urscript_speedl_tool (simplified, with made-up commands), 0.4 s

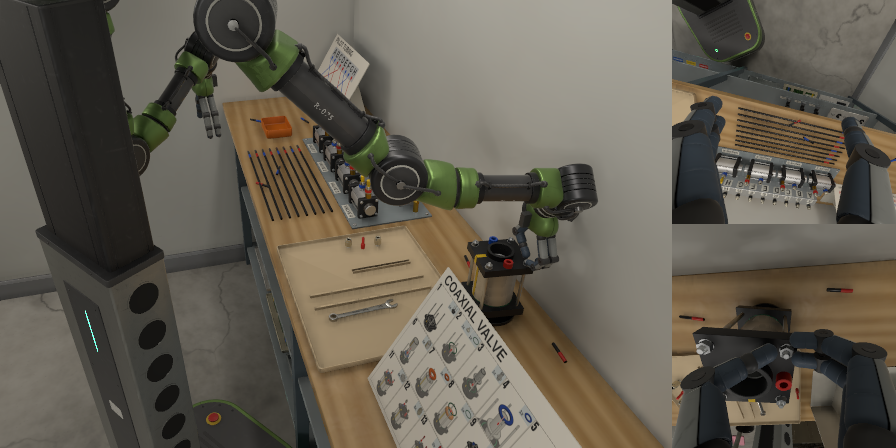R 429 751 993, -1 100 0, 31 0 -95, 13, tips 0 -15 130, 12 14 131, -12 15 130. L -360 644 1492, 0 100 0, -44 0 90, 126, tips 0 75 145, 12 -74 147, -12 -74 147. Base. Camera 1780, 0 55 83, 100 -1 0

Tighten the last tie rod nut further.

right: speedl(in_tool([-0.001, 0.001, -0.001, 0.00, 0.00, -0.09]), a=5)
right: rq_move(229)
right: set_thumb([0.000, 0.000, 0.000])
right: set_index([0.000, 0.000, 0.000])
right: set_middle([0.000, 0.000, 0.000])
left: speedl(in_tool([0.000, 0.000, 0.000, 0.00, 0.00, 0.00]), a=5)
left: rq_move(0)
left: set_thumb([0.000, 0.000, 0.000])
left: set_index([0.000, 0.000, 0.000])
left: set_middle([0.000, 0.000, 0.000])
set_base([0.000, 0.000, 0.000])
